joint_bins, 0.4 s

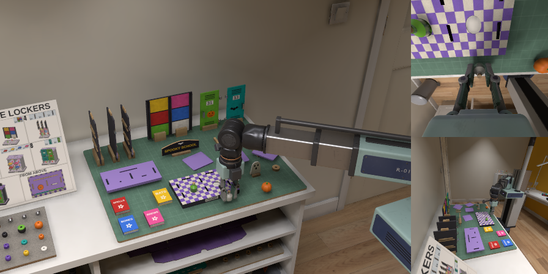R joints -50 88 82 111 0 -88 51, 468 502 43, 0 0 -100, -1 -100 0, 22. Torso joints 599. Base. Camera -616 1060 1095, 75 -33 -57, -39 -92 1

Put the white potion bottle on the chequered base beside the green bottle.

142 131 148 147 128 125 114 32 128 128 128 128
